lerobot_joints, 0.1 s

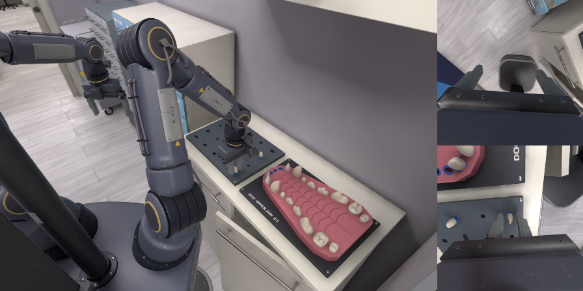R joints -43 40 -79 124 34 41 83, 339 -319 815, -1 0 -100, -67 74 0, 26. L joints -22 24 -5 93 -18 70 25, 456 134 955, 0 0 -100, 0 -100 0, 110. Torso joints 427. Base. Camera -257 -352 1454, 74 11 -66, 11 -99 -4
{"right_j1.pos": -42.9, "right_j2.pos": 39.9, "right_j3.pos": -79.5, "right_j4.pos": 123.5, "right_j5.pos": 33.9, "right_j6.pos": 41.5, "right_j7.pos": 83.3, "right_grip.pos": 24, "left_j1.pos": -22.0, "left_j2.pos": 24.3, "left_j3.pos": -4.7, "left_j4.pos": 93.1, "left_j5.pos": -18.3, "left_j6.pos": 69.9, "left_j7.pos": 25.0, "left_grip.pos": 100, "t1.pos": 427.4, "forward.pos": 0.0, "left.pos": 0.0, "turn_left.pos": 0.0}

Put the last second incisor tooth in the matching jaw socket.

{"right_j1.pos": -42.9, "right_j2.pos": 39.9, "right_j3.pos": -79.5, "right_j4.pos": 123.5, "right_j5.pos": 33.8, "right_j6.pos": 41.5, "right_j7.pos": 83.4, "right_grip.pos": 0, "left_j1.pos": -22.0, "left_j2.pos": 24.3, "left_j3.pos": -4.7, "left_j4.pos": 93.1, "left_j5.pos": -18.3, "left_j6.pos": 69.9, "left_j7.pos": 25.0, "left_grip.pos": 100, "t1.pos": 427.4, "forward.pos": 0.0, "left.pos": 0.1, "turn_left.pos": 0.0}
